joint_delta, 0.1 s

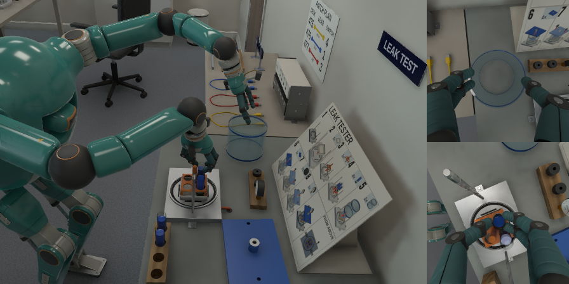R joints 110 43 -65 78 -86 79 -117, 594 5 109, 4 32 -95, 100 -7 2, 16, tips 0 -17 145, 12 16 147, -12 17 147. L joints 121 69 -85 83 -96 72 -39, 688 257 165, 41 4 -91, 11 -99 1, 81, tips 0 50 146, 12 -48 146, -12 -49 146. Torso joints 358. Base. Camera 797 -786 775, -17 80 -58, 97 25 6

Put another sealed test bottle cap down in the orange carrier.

R495499498500497495499485t500507498i500495498m500493498 L500500500500500500500501t500500500i500499500m500500500 B500500500
